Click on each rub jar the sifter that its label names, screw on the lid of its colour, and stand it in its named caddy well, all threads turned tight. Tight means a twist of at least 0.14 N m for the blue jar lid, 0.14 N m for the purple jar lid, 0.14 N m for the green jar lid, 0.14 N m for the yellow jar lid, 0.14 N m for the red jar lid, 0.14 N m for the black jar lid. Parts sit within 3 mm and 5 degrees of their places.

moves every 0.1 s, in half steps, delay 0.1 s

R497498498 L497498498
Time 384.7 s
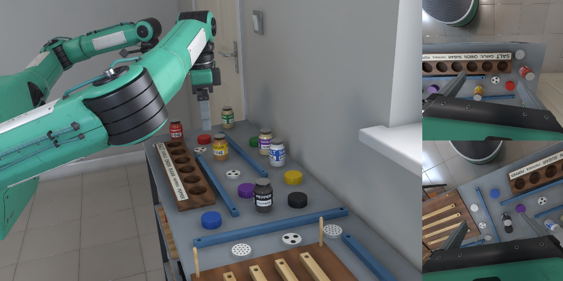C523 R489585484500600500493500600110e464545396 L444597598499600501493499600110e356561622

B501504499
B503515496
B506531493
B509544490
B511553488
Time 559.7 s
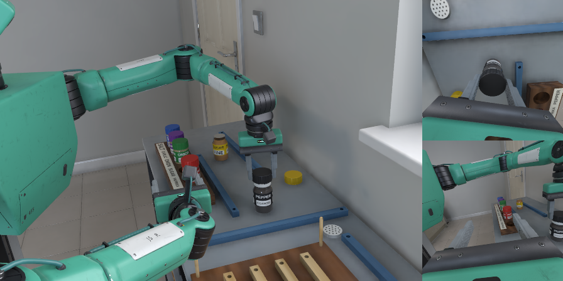C523 R470610459479500598598500521084e434581332 L523635503500600500400500497052e474568580

L499506502500478500500e502502497
hold
hold
hold
L498506499
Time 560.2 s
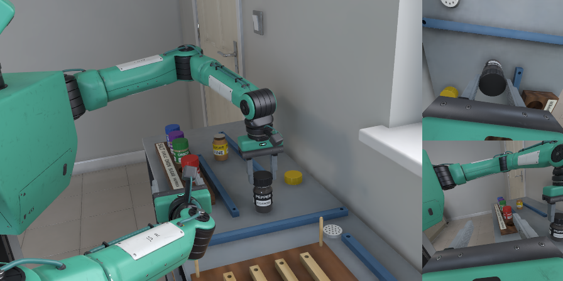C523 R470610459479500598598500521084e434581332 L523637503500600500402500481052e474569580

L498514499500502500500
L497518501500514500500
L497514501500532500500
L497508501500564500500
L497508501501594498500e501506498
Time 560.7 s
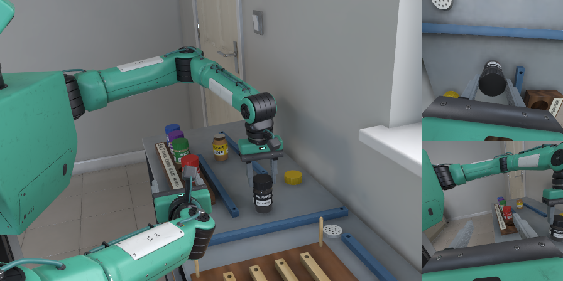C523 R470610459479500598598500521084e434581332 L523640503500600500400500492052e474570580

L496508502500608500500e500504500
L496508502500612500500e501504498
L496508502500614500500e502506497
L496508502501614498500e501504498
L496508502501614498500
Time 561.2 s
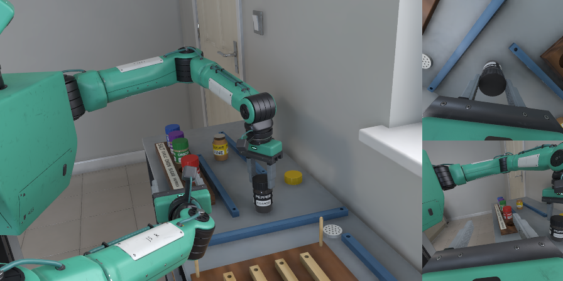C523 R470610459479500598598500521084e434581332 L522640503500600500434500575052e474570580

L498508503502614501500
L498508503502612501500
L498508503503612499500e501504498
L498508503503614499500e501504498
L498508503503614499500e502506497
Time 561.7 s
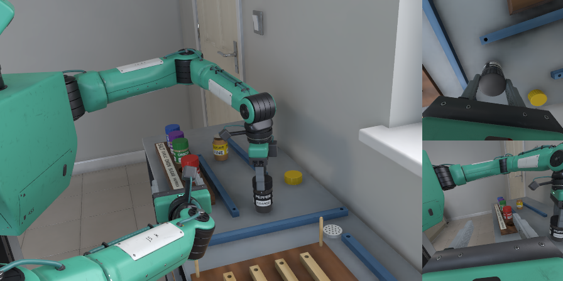C523 R470610459479500598598500521084e434581332 L522640503500600499529501596052e474571581

L498508503503612499500e502506497
L498508503503612499500e502506497
L499508504503614499500e501504498
L501508503503614499500e503506495
L501508503503614499500e502506497
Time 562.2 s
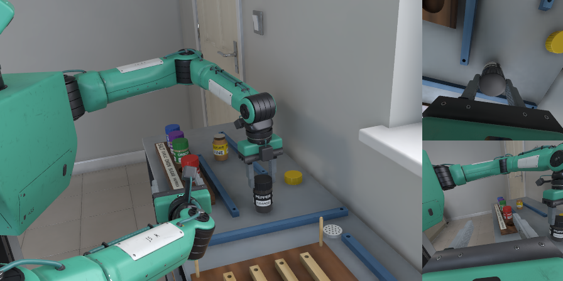C523 R470610459479500598598500521084e434581332 L522640504500600499597500526052e474572581

L499508502504614498500e502506497
L499508502502612497500e502506497
L499508502503612499500e502506497
L500508500503614499500e502506497
Re503500502 L500508500503614499500e503504495
